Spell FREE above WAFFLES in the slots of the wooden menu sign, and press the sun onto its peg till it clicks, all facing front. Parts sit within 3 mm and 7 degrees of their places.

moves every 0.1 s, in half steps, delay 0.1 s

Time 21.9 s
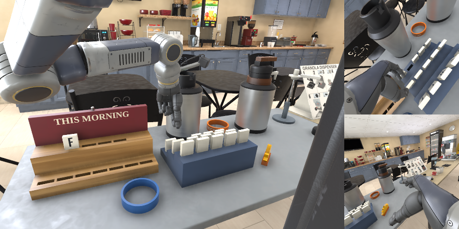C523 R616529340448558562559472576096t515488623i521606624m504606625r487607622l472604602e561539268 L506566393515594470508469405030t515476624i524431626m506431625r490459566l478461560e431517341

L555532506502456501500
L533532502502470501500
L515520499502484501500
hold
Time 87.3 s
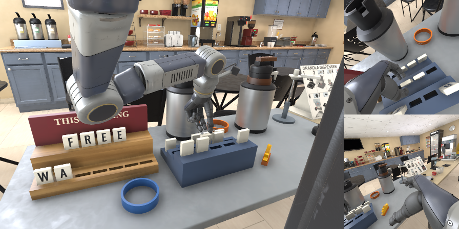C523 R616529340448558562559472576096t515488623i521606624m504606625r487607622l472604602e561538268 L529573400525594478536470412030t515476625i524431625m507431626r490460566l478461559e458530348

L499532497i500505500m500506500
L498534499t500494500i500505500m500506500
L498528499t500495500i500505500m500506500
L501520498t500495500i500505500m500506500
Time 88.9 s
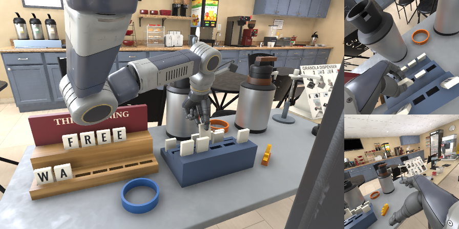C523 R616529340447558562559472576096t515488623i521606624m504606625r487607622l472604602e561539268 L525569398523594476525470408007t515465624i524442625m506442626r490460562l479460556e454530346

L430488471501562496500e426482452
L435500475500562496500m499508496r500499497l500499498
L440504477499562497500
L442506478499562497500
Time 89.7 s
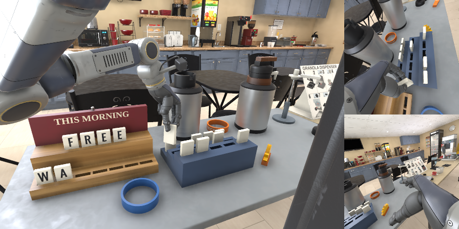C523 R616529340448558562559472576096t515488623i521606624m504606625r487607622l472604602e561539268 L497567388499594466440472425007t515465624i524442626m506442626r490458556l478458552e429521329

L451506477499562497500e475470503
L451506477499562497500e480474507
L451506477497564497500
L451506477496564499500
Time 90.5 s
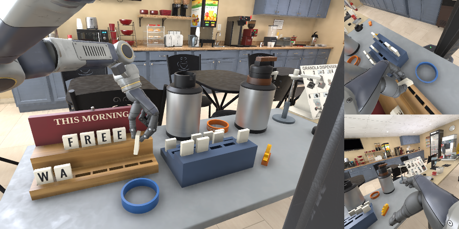C523 R616529340448558562559472576096t515488623i521606624m504606625r487607622l472604602e561539268 L474570379473593476404474507007t515465624i524442626m507442626r490457556l478458551e421511332

L445506475496560500500
L444506474496560500500
L442506473497562501500
L438508472497562501500
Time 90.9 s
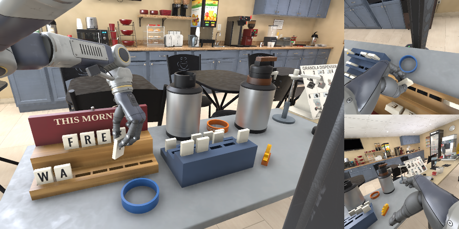C523 R616529340448558562559472576096t515488623i521606624m504606625r487607622l472604602e561539268 L461572374465593489417475550007t515465624i524442626m507442626r490457556l478458551e418505333

L434508471497562503500e481468493
L428514470497560503500e481468488
L427522472497556503500e483474483
L447528482497542501500e490486488
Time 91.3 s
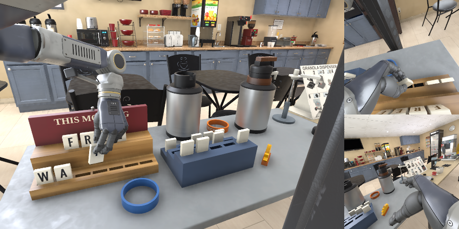C523 R616529340448558562559472576096t515488623i521606624m504606625r487607622l472604602e561539268 L446574368462592504449475582007t515465624i524442626m507442626r490457556l478458551e414499331

L469528492497526501500t500488497m499509496
L486516497499512502500
hold
L503498499500500500500
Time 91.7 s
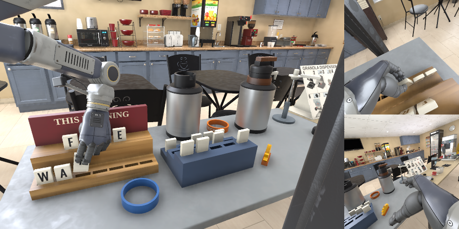C523 R616529340448558562559472576096t515488623i521606624m504606625r487607622l472604602e561539268 L437580366463592511469476592007t515466625i524443626m507443626r490457556l478458551e413497330

hold
hold
L501500496501502498500
L502502494501504496500
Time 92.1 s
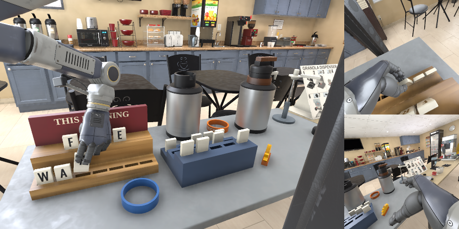C523 R616529340448558562559472576096t515488623i521606624m504606625r487607622l472604602e561539268 L438580366463592512469476592007t515466625i524443625m507443626r490457556l478458551e413497330

L502504494501502496500
L501506496
L501506496
L503506499
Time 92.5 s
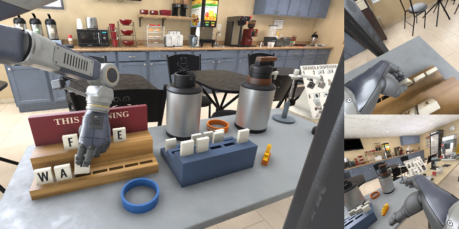C523 R616529340448558562559472576096t515488623i521606624m504606625r487607622l472604602e561539268 L438581366465593513470476592007t515466625i524443625m507443626r490457556l478458551e413498329

L503506499
L503504499
L504502500
L506502500
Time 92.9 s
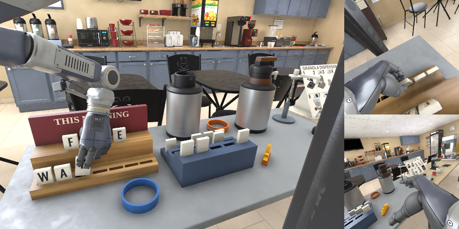C523 R616529340448558562559472576096t515488623i521606624m504606625r487607622l472604602e561539268 L438583366465593512470476593007t515466625i524443625m507443626r490457556l478458551e414499329

L503502499501500496500
L497504497504500491500
L491506495504502484500
L487506495505502481500
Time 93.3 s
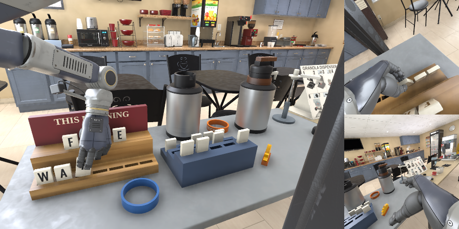C523 R616529340448558562559472576096t515488623i521606624m504606625r487607622l472604602e561539268 L438584366470594514469476592007t515466625i524443625m507443626r490457556l478458551e413499328

L487508495505500482500
L491508496501500485500
L496508500497500490500
L499508502495500496500
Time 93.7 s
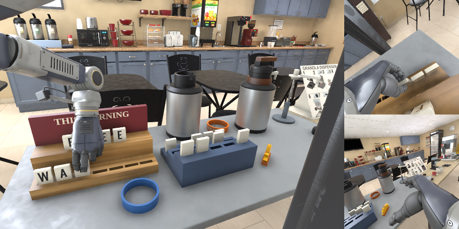C523 R616529340448558562559472576096t515488623i521606624m504606625r487607622l472604602e561539268 L436586366482597516467479592007t515466625i524443625m507443626r490457556l478458551e412500322

hold
hold
Li499505498m499509495
hold
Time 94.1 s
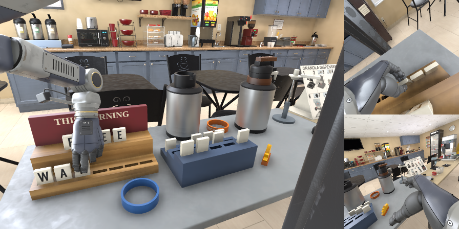C523 R616529340448558562559472576096t515488623i521606624m504606625r487607622l472604602e561539268 L436587366483597514467481592007t515466625i524443625m507443626r490457556l478458551e413501323

Lt500491498i499504499m499507497
L501500498t500497499i500501500m500502499
L501502498502500501500t500501500i500499500m500499500
L501500496513500505500t500502500i500498500m501497500
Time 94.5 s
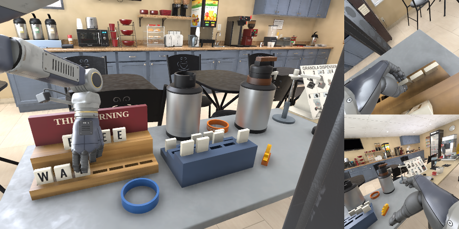C523 R616529340448558562559472576096t515488623i521606624m504606625r487607622l472604602e561539268 L436587366482597514467481592009t515467625i524442626m506443626r490457556l478458551e413501323

L503496493524500509500t500503500i500496500m500496500
L503482493519500507500t500504500i500495500m500495500
L503464497t500509499i500490500m500490500r500502504l501502502
L504440500500490500500t500507499l501503503
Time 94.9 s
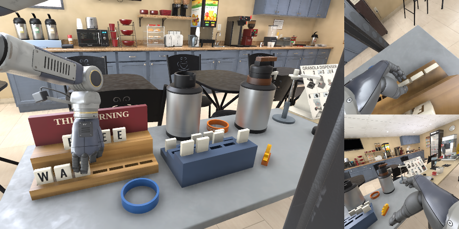C523 R616529340448558562559472576096t515488623i521606624m504606625r487607622l472604602e561539268 L436585366478594526468468589017t514471625i524438626m506438626r490457556l478458551e411499317

L508424501498478499500r500502507l500501504e488468493
L526424504500460500500t501501500r500500504l500501503
L546432509500446500500r500500503
L558450509500440500500r500500502l500500502
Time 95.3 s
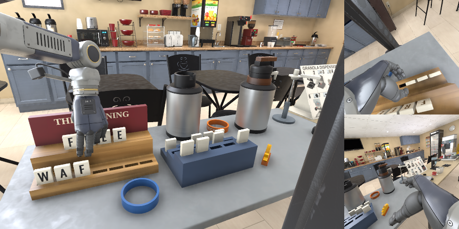C523 R616529340448558562559472576096t515488623i521606624m504606625r487607622l472604602e561538268 L440569366473594520449468580030t515476624i524431626m507430626r490459562l478461555e409494315

L562468511500440500500r500500502l500500502
L562482511500440500500r500500502e510522512
L562490511500440500500r500500502l501500502e510522512
L560494512500440500500
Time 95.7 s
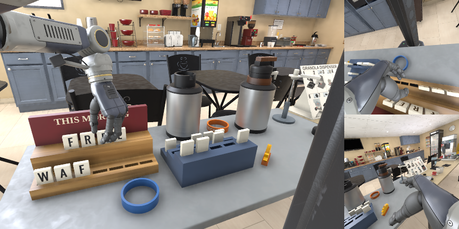C523 R616529340448558562559472576096t515488623i521606624m504606625r487607622l472604602e561539268 L453563369467594506419468549030t515476625i524431626m507430626r490459564l478461557e411498318

L556496511500440500500r500501501l501500502
L555496508500440500500
L554498510500438500500l500500501
L552498509501438498500
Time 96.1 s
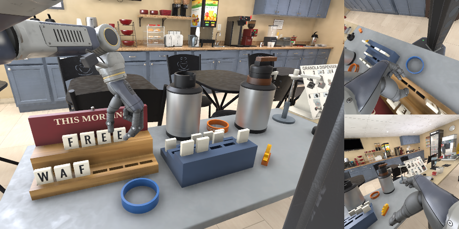C523 R616529340448558562559472576096t515488623i521606624m504606625r487607622l472604602e561539268 L465562371468594490405469508030t515476625i524431626m507430626r490460566l479461559e414504319

L550498509501440498500e513522494
L548496508500440500500
L548496508500440500500
L550498509502440501500
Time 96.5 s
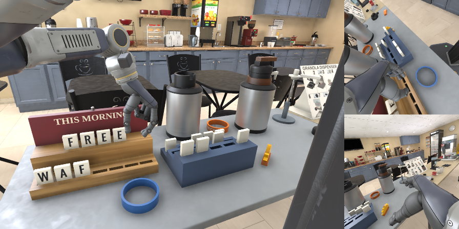C523 R616529340448558562559472576096t515488623i521606624m504606625r487607622l472604602e561539268 L476562373476594477412469465030t515476625i524431626m507430626r490460566l479461560e417510318

L550498509502440501500
L551496507500440500500
L551496507500438500500
L550498509500438500500
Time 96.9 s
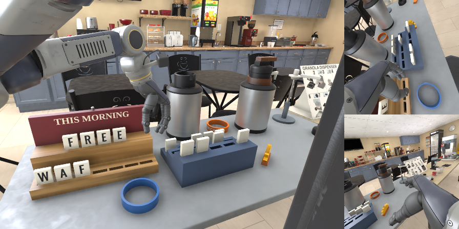C523 R616529340448558562559472576096t515488623i521606624m504606625r487607622l472604602e561539268 L488561375489594469436469429030t515476625i524431626m507430626r490460566l479461560e422517318

L551498507500440500500
L555496508500440500500
L557496509502438501500
L559498508502438501500
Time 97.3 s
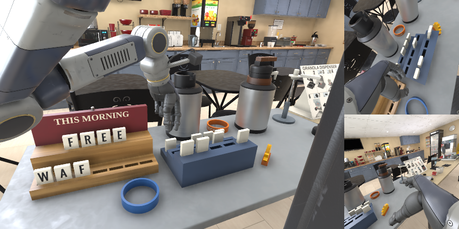C523 R616529340448558562559472576096t515488623i521606624m504606625r487607622l472604602e561539268 L500561377504594467475469408030t515476625i524431626m507430626r490460566l479461560e431526322

L564498507501440498500
L570502507501440498500
L572508508500444500500e575524544
L557520507502456501500
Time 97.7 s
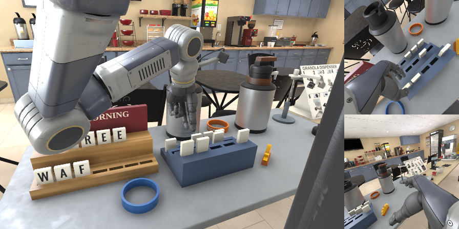C523 R616529340448558562559472576096t515488623i521606624m504606625r487607622l472604602e561539268 L515561379519594472518469407030t515476625i524431626m507430626r490460566l479461560e447535328

L537526504502468501500
L517516500500484500500
L505504498500496500500
hold
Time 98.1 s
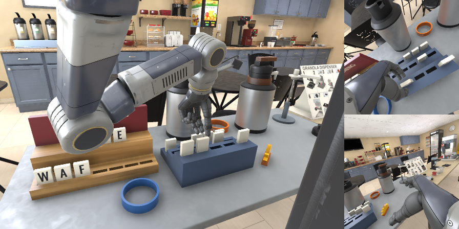C523 R616529340448558562559472576096t515488623i521606624m504606625r487607622l472604602e561539268 L523565380523594477536469412030t515476625i524431626m507430626r490460566l479461560e456537332

hold
hold
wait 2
L496500499
hold
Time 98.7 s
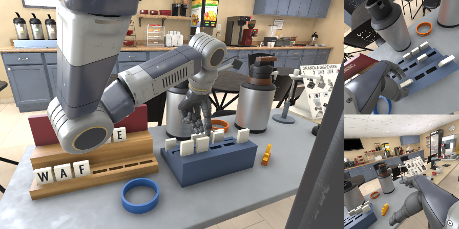C523 R616529340448558562559472576096t515488623i521606624m504606625r487607622l472604602e561539268 L522565381523594477536470412030t515476625i524431626m507430626r490460566l479461560e456537332

L499498497
hold
hold
L501516498t500494500i500506500m500506500
L501532498
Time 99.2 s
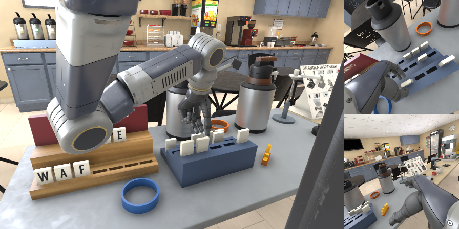C523 R616529340448558562559472576096t515488623i521606624m504606625r487607622l472604602e561539268 L522566381523594477536470412030t515476625i524431626m507430626r490460566l479461560e456537332

L501536496t500494500i500506500m500506500
L499530497t500495500i499507500m500506500
L499520497t500495500i500506500m500506500
L501510498t500495500i500507500m500506500
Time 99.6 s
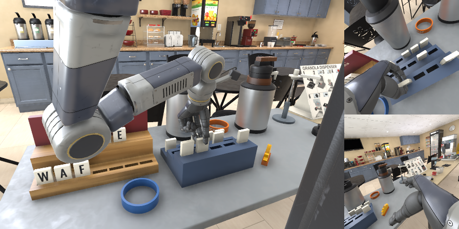C523 R616529340448558562559472576096t515488623i521606624m504606625r487607622l472604602e561539268 L522573380523594477536469412015t515469625i524439626m507438626r490460566l479461560e456539328

L501504498t500495500i500507500m500506500
Lt500496499i499502499m500502499
Lt500491497i499503498m499502498r500500499l500500499
Lt501486495i499504497m499503497r500500497l501500497
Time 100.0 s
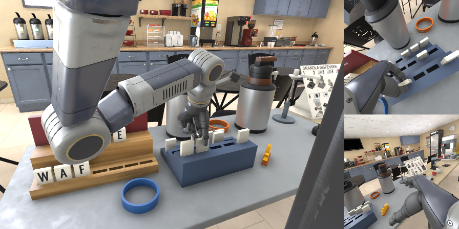C523 R616529340448558562559472576096t515488623i521606624m504606625r487607622l472604602e561539268 L522574381523595477536470412010t515468625i524443626m507442626r490460566l479461560e456539327

L499490497m499505498
L499474497i499506498r500500497e496494516
L501452498500502500500t501490497m500506498r500500497l501500497e496490528
L499434497501510498500m500506497e495486536
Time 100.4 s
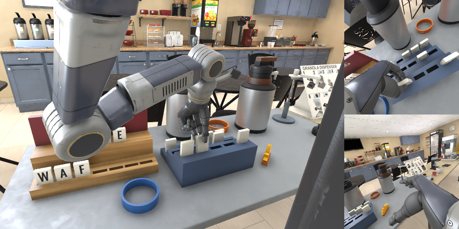C523 R616529340448558562559472576096t515488623i521606624m504606625r487607622l472604602e561539268 L522570380523595477536470412008t515465624i524442625m506441626r490460563l479461557e456539328

L494422498501532498500i498507498r500500497
L486420497501552498500r500500497l500500498
L470436495501560496500
L452460492501560496500e442476484
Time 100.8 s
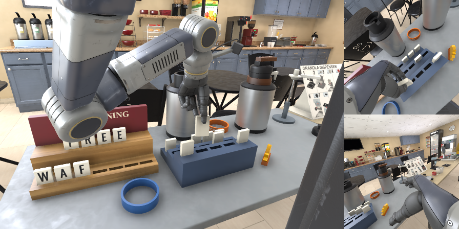C523 R616529340447558562559472576096t515488623i521606624m504606625r487607622l472604602e561539268 L520554380517594472509470405008t515465624i524442626m506442625r491460559l479461554e453534337

L443484491501560496500r499499498l500499498e438480466
L442502491500562496500e444484457
L446512490500562496500e449484459
L450516491499562497500e457480466
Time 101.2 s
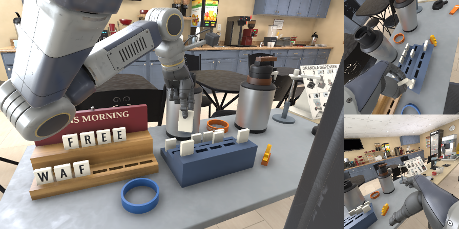C523 R616529340448558562559472576096t515488623i521606624m504606625r487607622l472604602e561539268 L507551378506594467465471411008t515465624i523442626m506442625r490460557l479460552e440530331

L454518491499562497500r500498499l500499499e462478475
L456518492500562496500e467476485
L454518491500562496500
L455518489499562497500
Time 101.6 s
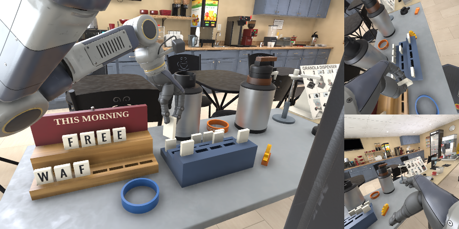C523 R616529340448558562559472576096t515488623i521606624m504606625r487607622l472604602e561539268 L497555377493594467428472437008t515465624i523442626m506442625r490458556l478459551e431525325

L457518490498562499500
L457518490497562497500
L457518490497562497500
L457518490498560499500
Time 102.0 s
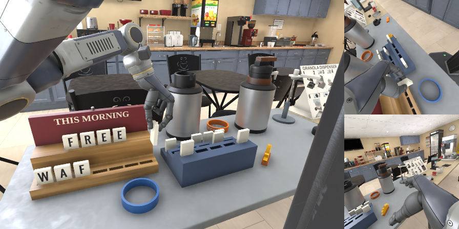C523 R616529340448558562559472576096t515488623i521606624m504606625r487607622l472604602e561539268 L486560375480594472406473477008t515465624i523442626m506442625r490458556l478459551e427520326

L455518489498560499500
L455518489496562499500
L453518488496562499500e487472523
L453518488496562500500e486472520
